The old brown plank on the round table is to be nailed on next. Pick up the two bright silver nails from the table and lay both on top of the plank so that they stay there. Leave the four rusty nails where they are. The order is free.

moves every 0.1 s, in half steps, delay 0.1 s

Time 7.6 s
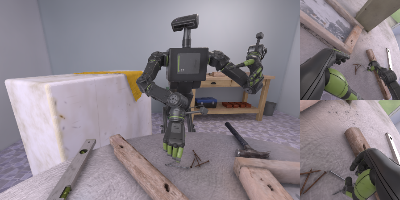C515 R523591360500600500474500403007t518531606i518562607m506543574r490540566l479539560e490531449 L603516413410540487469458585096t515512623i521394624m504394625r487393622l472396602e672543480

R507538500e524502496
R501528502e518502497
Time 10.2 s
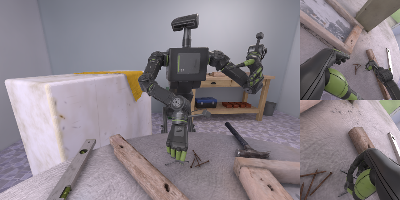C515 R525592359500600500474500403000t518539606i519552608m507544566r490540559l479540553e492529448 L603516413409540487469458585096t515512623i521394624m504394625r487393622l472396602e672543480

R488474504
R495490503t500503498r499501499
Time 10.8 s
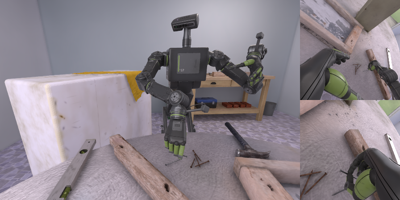C515 R523588360500600500474500404000t518539606i519552608m507545564r490542558l478541552e488527448 L603516413410540487469458585096t515512623i521394624m504394625r487393622l472396602e672543480

R448480512500516500500
R429478518500522500500
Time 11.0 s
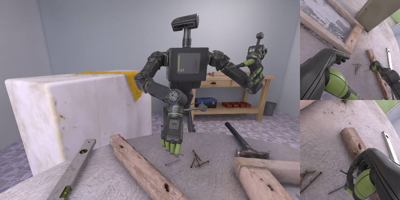C515 R519587361500600500469500405000t518539606i519552608m507545564r490542558l478541552e486527449 L603516413409540487469458585096t515512623i521394624m504394625r487393622l472396602e672543480

R412480520500528500500
R401484523500530500500
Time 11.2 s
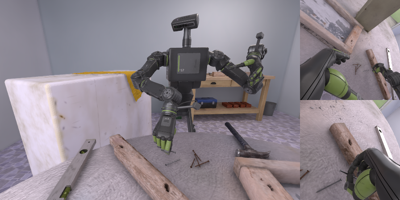C515 R511584362500600500460500408000t518539606i519552608m507545564r490542558l478541552e481526450 L603516413409540487469458585096t515512623i521394624m504394625r487393622l472396602e672543480

R397492523500532500500
R397498523500532500500e461504525
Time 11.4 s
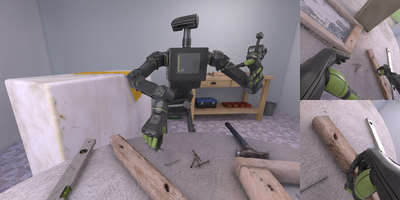C515 R499583365500600500450500413000t518539606i519552608m507545564r490542558l478541552e475525453 L602516413410540487469458585096t515512623i521394624m504394625r487393622l472396602e672543480

R403508522500530500500
R410516522500528500500
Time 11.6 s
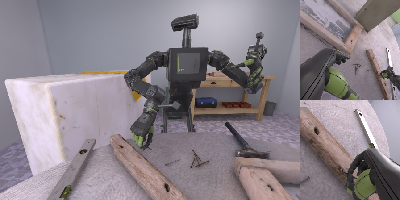C515 R488583367500600500440500420000t518539606i519552608m507545564r490542558l478541552e471525456 L602516413410540487469458585096t515512623i521394624m504394625r487393622l472396602e672543480

R435524516500520500500
R459530511501510502500
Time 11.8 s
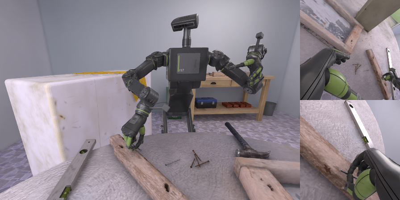C515 R479586369500600500432500426000t518539606i519552608m507545564r490542558l478541552e467526458 L602516413410540487469458585096t515512623i521394624m504394625r487393622l472396602e672543480

R485524506501504502500
R495514503t500502499i500497498
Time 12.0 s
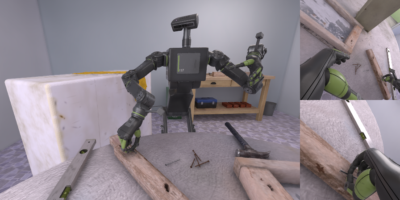C515 R476590370500600501430500428000t518539606i519552608m507545564r490542558l478541552e467526459 L602516413410541487469458585096t515512623i521394624m504394625r487393622l472396602e672543480

R503506500t500501500i500499500
Rt500499500i500501500
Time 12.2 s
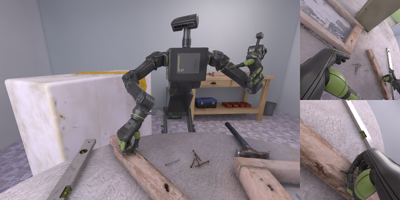C515 R476591370500600501430500429000t517539606i519552608m507545564r490542558l478541552e467527459 L602516413410540487469458585096t515512623i521394624m504394625r487393622l472396602e672543480

Rt500497500i500503500
Rt500494500i500505500
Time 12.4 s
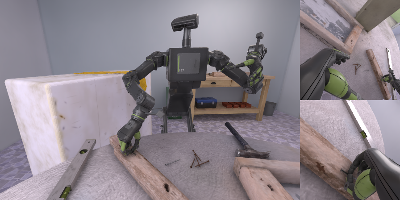C515 R476591370500600501430500429000t517538606i519552608m507545564r490542558l478541552e467527459 L602516413410540487469458585096t515512623i521394624m504394625r487393622l472396602e672543480

Rt500493501i499510500m500499504r500500502l500498502
Rt500496500i499508500m500500506l501498503
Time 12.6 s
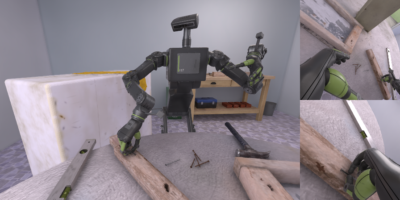C515 R476591370500600501430500429001t517534606i519556608m507545564r490542558l478541553e467527459 L602516413410540487469458585096t515512623i521394624m504394625r487393622l472396602e672543480

Rm500500506r500499506l501498503
Rm500500506l501500505
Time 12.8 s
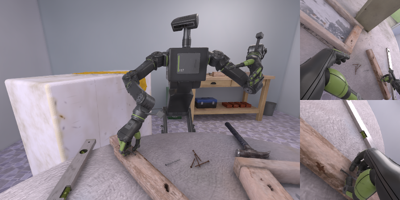C515 R476591370500600501430500429006t517532606i518562608m507544569r490541560l479539555e467527459 L602516413410540487469458585096t515512623i521394624m504394625r487393622l472396602e672543480

Rr500499505l500501503
Rr500500502l500500503
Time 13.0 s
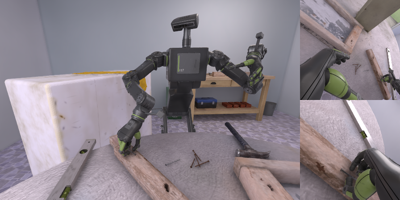C515 R476591370500600501430500429007t517532606i518563608m507544572r490541564l479539558e467527459 L602516413410540487469458585096t515512623i521394624m504394625r487393622l472396602e672543480

Rr500500502
hold
R500496503
R501484502m500500501
